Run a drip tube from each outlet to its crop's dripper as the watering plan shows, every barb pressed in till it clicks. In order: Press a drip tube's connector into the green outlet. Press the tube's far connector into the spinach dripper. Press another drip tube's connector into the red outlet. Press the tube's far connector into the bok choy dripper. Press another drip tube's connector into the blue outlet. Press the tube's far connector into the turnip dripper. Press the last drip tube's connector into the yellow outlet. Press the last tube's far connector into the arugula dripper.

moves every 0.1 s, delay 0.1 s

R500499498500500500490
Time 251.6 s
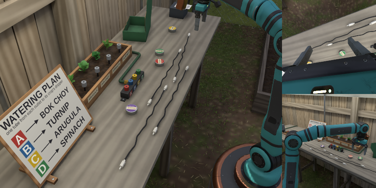C539 R584677614500600500453500412108

R493502488499505499500
R482508472498512498489
R471514456496518496500
R463519445495522495490
R460522441495523495500
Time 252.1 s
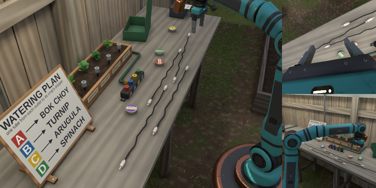C539 R577681604503600496440499420079

R459524439494524496490
R459525438494525496500
R459525438494525497490
R459526437493525497500
R459525437493525497489
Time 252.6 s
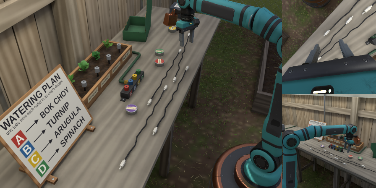C539 R559693578506599486415498448049

R458525437493526497500
R458525437493526497490
R458524437492526498500
R458524437492525499490
R457523437492525499500
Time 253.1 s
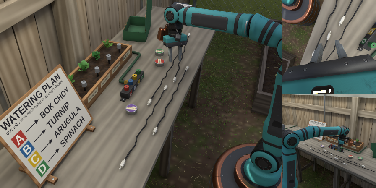C539 R542703554503597475402498480028

R457522437492524499500
R456521437492524499500
R456521437492524500500
R457520439492525500500
R459519443492525501500
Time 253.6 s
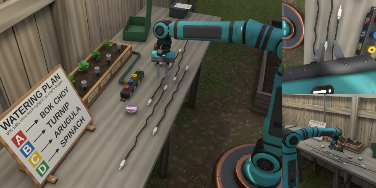C539 R526711532496594467400499510028

R465517451493524501500
R472516460493523501500
R481512473494519501500
hold
R496502494
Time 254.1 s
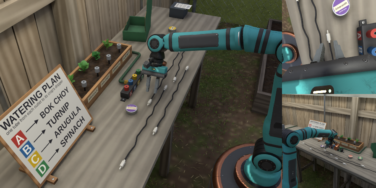C539 R515717517485591461407501538028

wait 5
R501498500
hold
hold
R502498500
hold
hold
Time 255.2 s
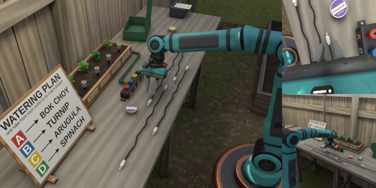C539 R515717517484591461408501539028

hold
R500511493500499500500
R499522487500498500500
R498529485
R498527488
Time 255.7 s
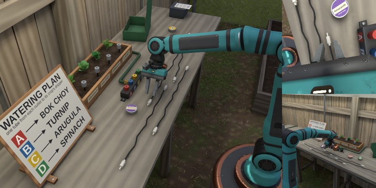C539 R514722514485591461407501537028

R499520493
R499513496
R500507497
hold
hold
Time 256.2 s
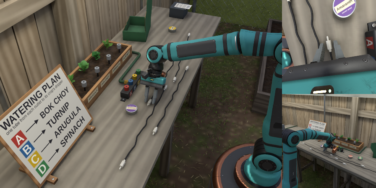C539 R514728512485591461407501537028

R501500499500500501472
hold
hold
hold
hold
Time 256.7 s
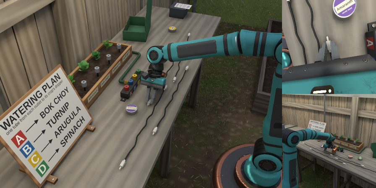C539 R514728512484591461407500537013

hold
R501494500
R501488500501499500500
R499485503505494502500
R498485506510489504500
R497487511515485506500
R497488514517484507500
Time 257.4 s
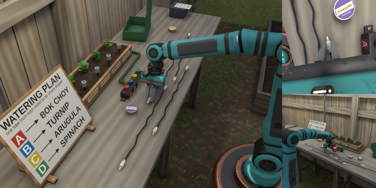C539 R513724514485594469404493526013

R497487518518483508500
R497487520518483509500
R497487523517482509500
R497486525517482509500
R498485528517482510500
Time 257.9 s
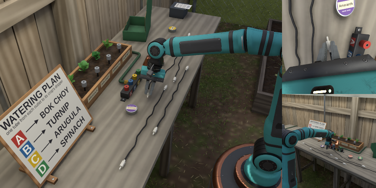C539 R512719523479597487402479499013

R498484529517482510500
R498484531517483510500
R498483532517483510500
R497483533517483511500
R497483532517482511500
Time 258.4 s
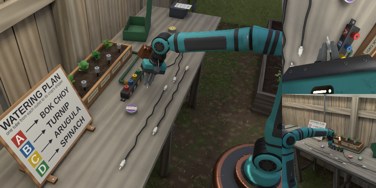C539 R511713534469595501409470473013

R496483532517482511500
R496483531517482511500
R495484531517483511500
R494485529517483511500
R493486528516483511500
